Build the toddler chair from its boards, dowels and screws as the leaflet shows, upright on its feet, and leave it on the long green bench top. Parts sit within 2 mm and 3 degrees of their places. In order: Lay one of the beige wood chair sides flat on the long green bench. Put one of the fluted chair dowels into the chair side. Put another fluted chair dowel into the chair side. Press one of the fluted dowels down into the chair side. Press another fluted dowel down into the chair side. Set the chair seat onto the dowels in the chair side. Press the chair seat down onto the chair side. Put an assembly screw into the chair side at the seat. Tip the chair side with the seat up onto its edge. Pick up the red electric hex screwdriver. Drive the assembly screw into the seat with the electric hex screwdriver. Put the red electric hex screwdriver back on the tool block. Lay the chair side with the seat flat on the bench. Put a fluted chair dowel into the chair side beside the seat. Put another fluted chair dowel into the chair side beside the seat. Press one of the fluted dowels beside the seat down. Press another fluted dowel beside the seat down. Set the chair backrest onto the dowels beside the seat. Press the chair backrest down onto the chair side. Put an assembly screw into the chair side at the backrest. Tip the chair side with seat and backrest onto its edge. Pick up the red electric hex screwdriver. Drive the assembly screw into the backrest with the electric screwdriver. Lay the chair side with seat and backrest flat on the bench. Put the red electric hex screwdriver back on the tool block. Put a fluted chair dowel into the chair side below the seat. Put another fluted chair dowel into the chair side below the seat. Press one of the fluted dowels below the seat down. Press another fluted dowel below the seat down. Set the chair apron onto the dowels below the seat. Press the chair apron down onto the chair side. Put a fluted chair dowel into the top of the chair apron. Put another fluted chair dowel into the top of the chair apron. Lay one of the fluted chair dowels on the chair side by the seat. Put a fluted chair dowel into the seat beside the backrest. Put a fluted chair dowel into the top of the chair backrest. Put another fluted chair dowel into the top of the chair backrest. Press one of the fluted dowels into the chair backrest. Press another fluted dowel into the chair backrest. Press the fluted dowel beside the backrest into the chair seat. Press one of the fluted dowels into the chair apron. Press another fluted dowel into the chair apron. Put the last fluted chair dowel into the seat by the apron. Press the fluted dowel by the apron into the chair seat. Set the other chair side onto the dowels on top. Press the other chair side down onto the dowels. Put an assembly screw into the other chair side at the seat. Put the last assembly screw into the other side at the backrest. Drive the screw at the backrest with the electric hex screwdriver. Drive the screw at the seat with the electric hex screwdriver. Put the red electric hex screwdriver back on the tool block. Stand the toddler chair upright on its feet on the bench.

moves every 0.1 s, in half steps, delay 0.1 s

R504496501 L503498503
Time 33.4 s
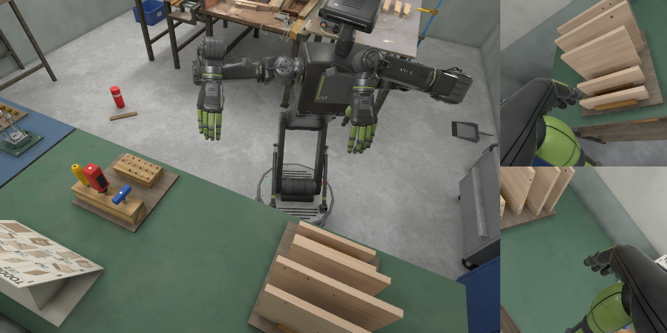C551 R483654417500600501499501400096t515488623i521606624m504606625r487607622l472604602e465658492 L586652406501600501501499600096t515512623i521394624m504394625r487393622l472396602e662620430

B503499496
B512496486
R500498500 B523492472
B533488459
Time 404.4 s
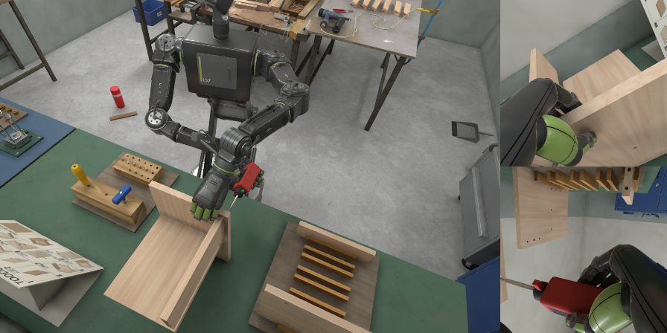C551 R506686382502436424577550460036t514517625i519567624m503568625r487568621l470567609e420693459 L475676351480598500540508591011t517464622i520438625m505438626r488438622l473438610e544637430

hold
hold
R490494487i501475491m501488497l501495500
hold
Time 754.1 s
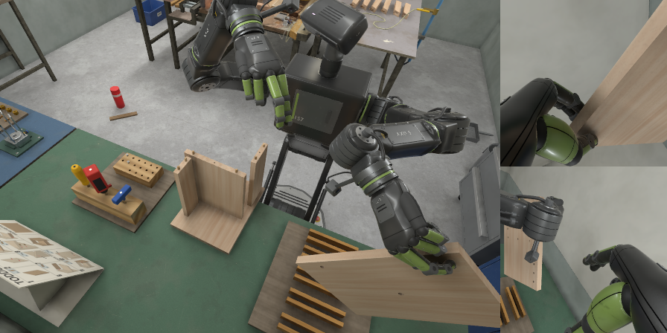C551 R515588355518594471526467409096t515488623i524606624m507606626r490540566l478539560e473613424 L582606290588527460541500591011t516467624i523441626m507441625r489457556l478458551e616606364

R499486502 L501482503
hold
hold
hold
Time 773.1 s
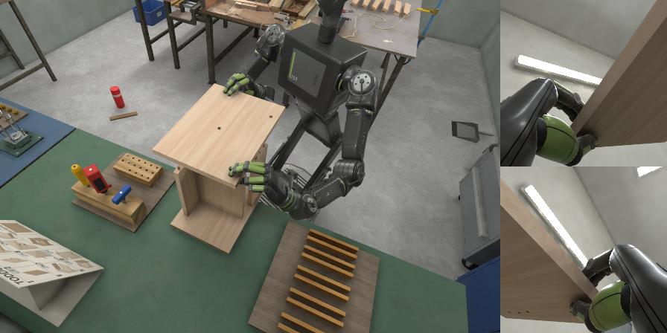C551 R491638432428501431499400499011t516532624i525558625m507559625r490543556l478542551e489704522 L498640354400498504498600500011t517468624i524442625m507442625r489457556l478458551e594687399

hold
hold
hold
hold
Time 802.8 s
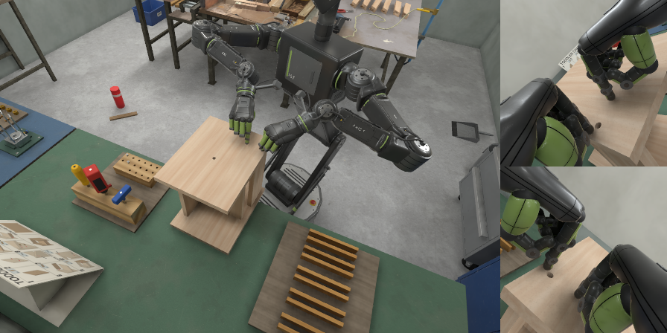C551 R506667412502591459483460410000t521544580i517551625m506544575r490540566l478539560e463631515 L521667403462592494586538535000t521456580i517453624m506457574r490460567l478461559e630652389

Li500498501
R488494502 Li499497501
R462478493i500499500
R432470488i500501501e496478522 Li499498501
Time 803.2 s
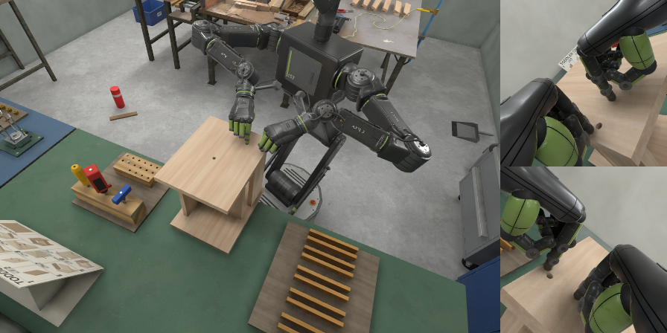C551 R505667411502592460484461410000t521544580i517547624m506544575r490540566l478539560e463630515 L521667403462592494586538535000t521456580i518453624m506456574r490460567l478461559e630652389

R413478487i500501500e494482526
R403490485 L488492493i499497501
R399494483 L463474474
R399496483 L441466453
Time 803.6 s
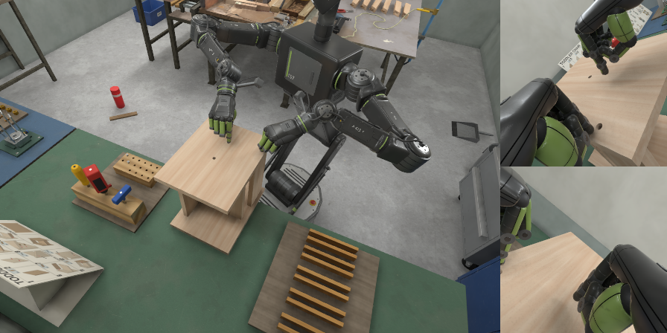C551 R488663408503592460484461409000t521544580i518546624m506544575r490540566l478539560e462627520 L520667402462592494586538535000t521456580i517453624m506457574r490460567l478461559e629652389

R399496483499502502500 L430474438i500501500
R413504487 L430492433
R440520493 L440506441e450504495
R468536498 L458522459
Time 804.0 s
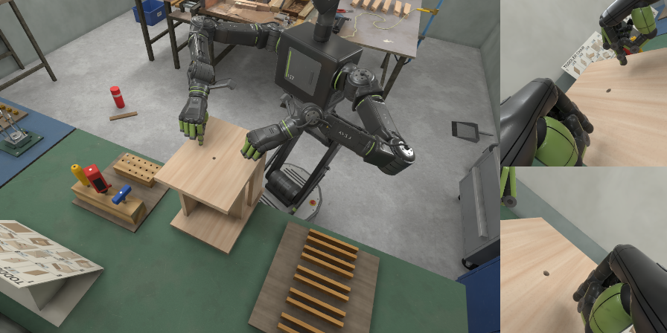C551 R467663404503592460483461409000t521544580i518546624m506544575r490540566l478539560e462629520 L506663389462592495586537535000t521456580i517452625m506456574r490460567l478461559e616653386

R490544503 L483538483
R500544506502500501500i500502501 L498544499
R501552507509500499500i500501500 L502536505501498496500
R500556504514500497500i499500500e503510488 L499540504504500491500
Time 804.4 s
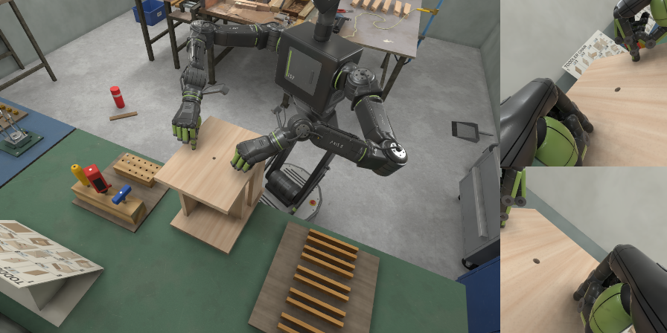C551 R463667403502591458484459410000t521544580i518547624m506544575r490540566l478539560e461633521 L500667384461592494586539535000t521456580i517451625m506456574r490460567l478461559e613655386

R500562500517498496500i500497499e503508486 L496544505507502488500i501504499
R498566495519498497500i501494498 L493548501507502488500
R494568489i501492498 L487548495
R491568484i501492497 L485548490i501508498
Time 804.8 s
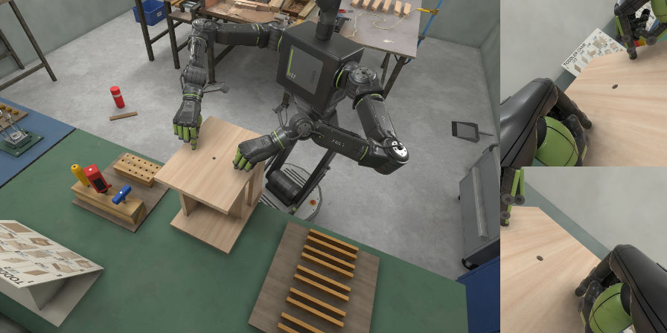C551 R463667405503592461484462409000t521544580i516554626m506544575r490540566l478539560e461633520 L502668385462592494586537535000t521456580i516444627m506457574r490460567l478461559e613655386

R489570478i501492498 L483548483i502509497
Ri501495498 Li502510497
R495574496i501496499 L494552493i501509497
R500574506i501496498 L499554502i501508497
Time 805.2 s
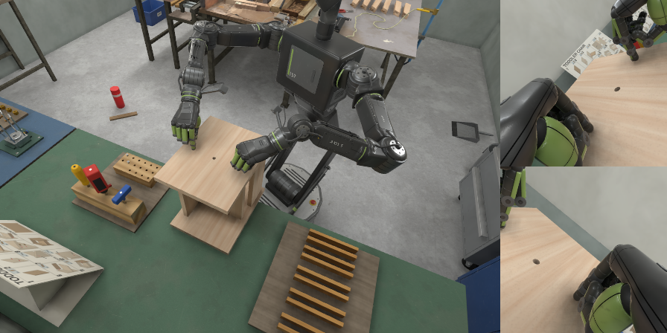C551 R463667403504592461484462409000t521544580i517546624m506544575r490540566l478539560e462634517 L500667384462592495586538534000t521456580i517451625m506457574r490460567l478461559e611655386

R503574510i501495498 L501554507i501507497
R502574505i500495498 L501552507i501507497
R493504491501500498500i500496499 L492504493501500498500i502510496
Ri501494498 Li502513496
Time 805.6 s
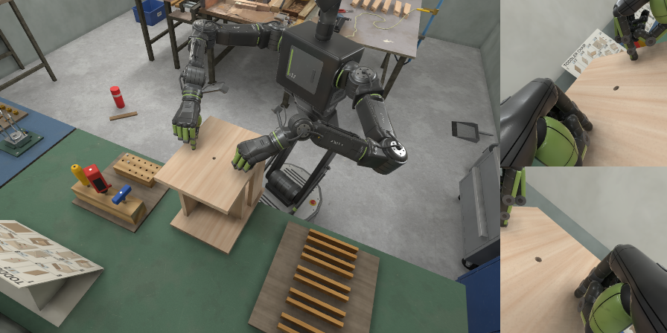C551 R463667404503592460484461409000t521544580i516552626m506544575r490540566l478539560e461633519 L501668385462592494586538535000t521456580i516447626m506456574r490460567l478461559e612655386

Ri501493498 Li503514495
Ri501497499 L506508502501500498500
Ri500499500 L509508506i500503499
L499506508i499501499
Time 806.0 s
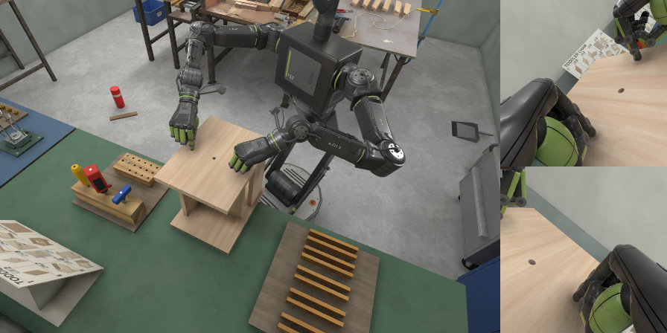C551 R461667402504592460484461409000t521544580i518545624m506544575r490540566l478539560e461633519 L499667382461592494586538535000t521457580i520458622m506457574r490460567l478461559e612655386

Ri500499500 L468496509i499504498
R500504500 L438486510i500503499
R484494485i500499500 L413486508i500501499
R465486469502500501500 L402492504i500498501
